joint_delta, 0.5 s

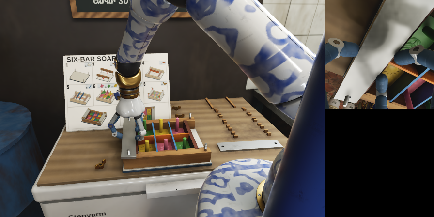R joints -63 43 -30 98 28 47 110, 424 327 919, 0 0 -100, 1 -100 0, 47, tips 0 -38 138, 22 17 132, -24 17 133. Torso joints 585. Base. Camera -184 301 1336, 88 -11 -46, -12 -99 1

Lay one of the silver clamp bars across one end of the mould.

R498495495497497509507526t500494508i516504514m482506514 B500500500
